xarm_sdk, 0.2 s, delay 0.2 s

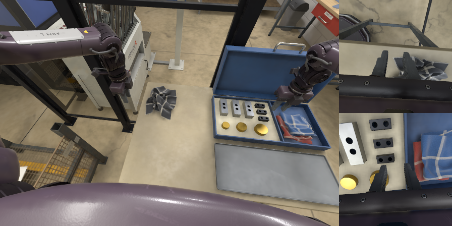R 579 -442 120, -1 -6 -100, 0 -100 6, 32. L 540 272 132, 0 -1 -100, 100 0 0, 28. Base. Head 7 56. Camera 134 23 647, 55 6 -83, 12 -99 1
right.set_servo_cartesian([579.1, -442.0, 119.6, 176.6, 0.5, 0.2])
right.set_gripper_position(247)
left.set_servo_cartesian([540.0, 272.1, 132.2, -179.9, 0.5, 89.9])
left.set_gripper_position(213)
base.move(0.0, 0.0, 0.0)
head.move(6.9, 55.5)

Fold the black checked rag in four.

right.set_servo_cartesian([574.2, -454.8, 116.3, 177.4, 0.2, 0.1])
left.set_servo_cartesian([536.0, 259.6, 138.5, -180.2, -0.2, 89.8])
base.move(-1.5, -3.6, -0.1)
